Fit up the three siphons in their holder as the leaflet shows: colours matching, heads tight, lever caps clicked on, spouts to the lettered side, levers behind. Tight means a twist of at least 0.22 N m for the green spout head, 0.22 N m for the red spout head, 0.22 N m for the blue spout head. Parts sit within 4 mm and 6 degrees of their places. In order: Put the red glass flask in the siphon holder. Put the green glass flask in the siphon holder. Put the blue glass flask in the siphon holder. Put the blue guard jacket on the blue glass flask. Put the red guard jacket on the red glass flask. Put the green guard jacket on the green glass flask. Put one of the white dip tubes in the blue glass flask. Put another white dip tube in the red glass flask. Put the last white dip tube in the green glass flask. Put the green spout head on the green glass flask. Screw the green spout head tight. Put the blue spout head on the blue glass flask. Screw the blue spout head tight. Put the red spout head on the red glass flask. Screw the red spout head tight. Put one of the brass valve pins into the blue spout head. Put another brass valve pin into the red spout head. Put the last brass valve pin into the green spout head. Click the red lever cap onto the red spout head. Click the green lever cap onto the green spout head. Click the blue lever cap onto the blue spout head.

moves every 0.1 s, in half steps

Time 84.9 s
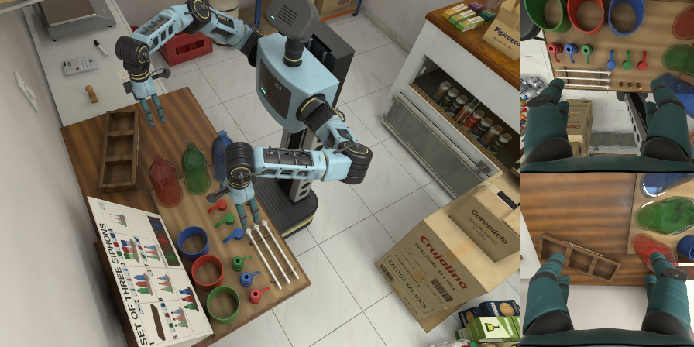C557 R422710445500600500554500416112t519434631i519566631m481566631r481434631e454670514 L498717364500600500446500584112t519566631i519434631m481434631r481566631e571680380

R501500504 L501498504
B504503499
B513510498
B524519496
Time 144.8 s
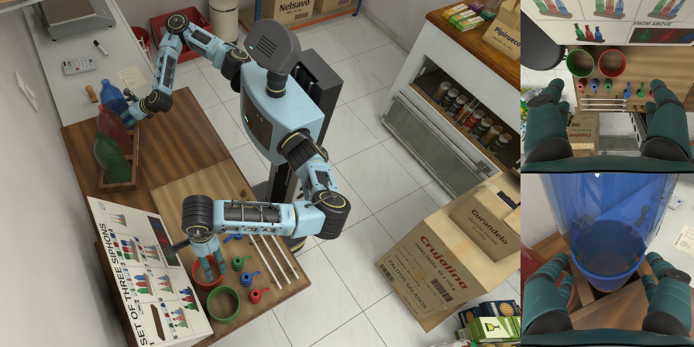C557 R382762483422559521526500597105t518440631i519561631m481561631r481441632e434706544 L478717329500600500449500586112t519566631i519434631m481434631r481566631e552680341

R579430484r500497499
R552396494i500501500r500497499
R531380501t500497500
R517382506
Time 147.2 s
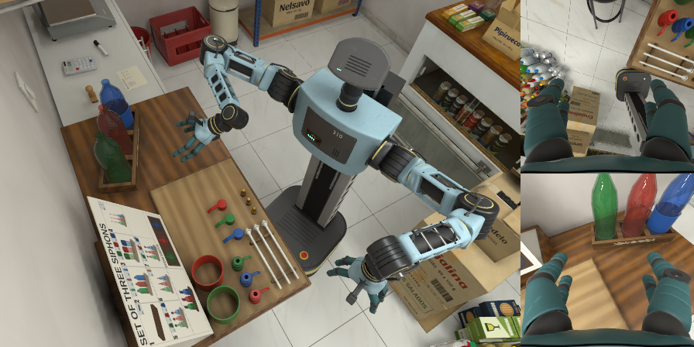C557 R450733428419559495494500600108t518438631i519562631m481562631r481438631e468699505 L580717310500600501424499565112t519566631i519434631m481434631r481566631e641680345

B482519522
B491509511
hold
hold
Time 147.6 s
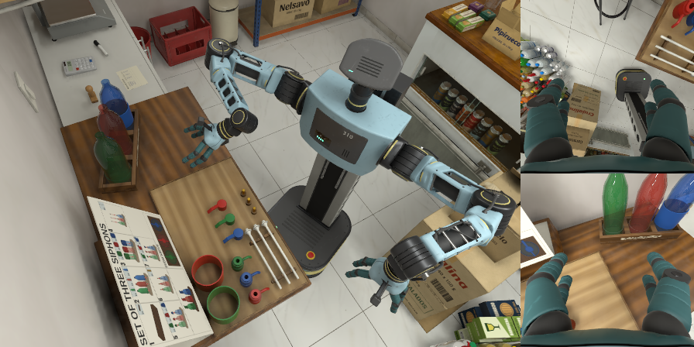C557 R454734425420559493491500600108t518438631i519562631m481562631r481438631e473699501 L588717310500600500422500563112t519566631i519434631m481434631r481566631e652679348

hold
hold
hold
hold
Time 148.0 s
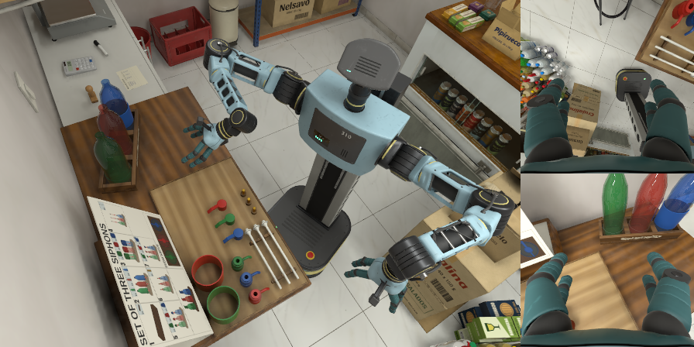C557 R455733425419559493491500600108t518438631i519562631m481562631r481438631e473699501 L588717310500600500422500563112t519566631i519434631m481434631r481566631e652680348

hold
hold
R505486481500496500500
R512472456500492500500
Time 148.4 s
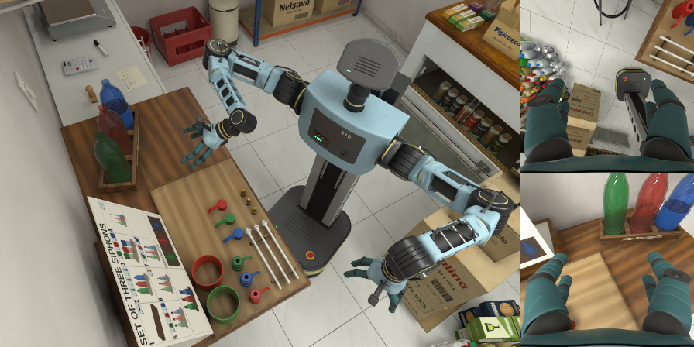C557 R454733423420559492490500600108t518438631i519562631m481562631r481438631e473699500 L587717310500600500422500563112t519566631i519434631m481434631r481566631e652680348

R512472419500486500500
R510482391500480500500
R505500374498472500500
R503518370498466500500
